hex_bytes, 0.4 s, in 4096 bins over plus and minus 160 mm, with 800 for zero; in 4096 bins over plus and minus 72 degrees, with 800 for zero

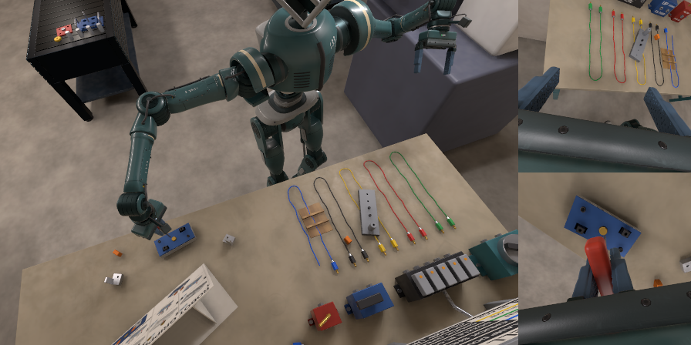R -390 880 297, 0 100 -1, -32 -1 -95, 16. L 550 704 785, -6 68 -73, -97 -23 -13, 110. Base. Camera 1025, -6 87 50, 100 7 0

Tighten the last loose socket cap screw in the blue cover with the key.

6D888781A8087FA369FFF800800800800800800000800800800
